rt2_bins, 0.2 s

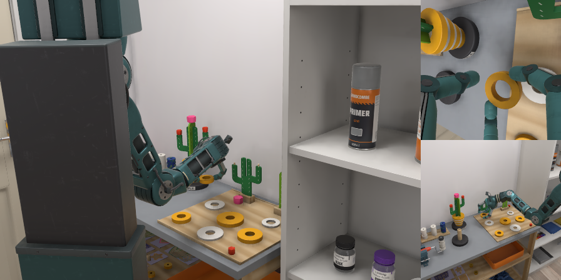R 595 -146 113, 53 18 -83, -78 -28 -56, 48, tips 0 -26 149, 31 18 152, -31 18 152. Base. Camera -955 -389 724, 94 14 -30, 13 -99 -3

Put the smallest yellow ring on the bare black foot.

0 144 159 137 129 127 132 197 128 128 128 128 128 128 128 128 128 128 128 128
